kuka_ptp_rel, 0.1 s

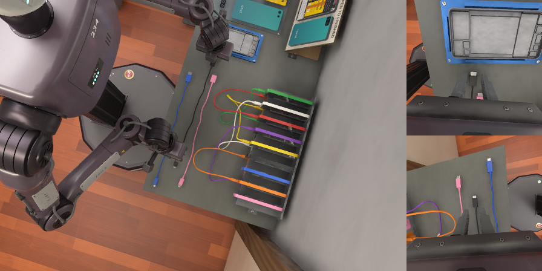R joints 0 32 -65 110 56 -86 106, 312 -140 59, 21 -20 -96, -97 4 -23, 21. L joints -20 5 5 105 -44 -81 127, 334 224 28, 3 0 -100, 100 -5 3, 28. Torso joints 899. Base. Camera 429 -171 1334, -4 10 -99, 95 31 0

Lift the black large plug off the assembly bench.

R: PTP_REL {A1 -0.10, A2 0.00, A3 0.11, A4 0.02, A5 -0.02, A6 0.06, A7 -0.06}
L: PTP_REL {A1 0.38, A2 0.30, A3 -0.41, A4 -0.89, A5 0.38, A6 0.23, A7 -0.08}
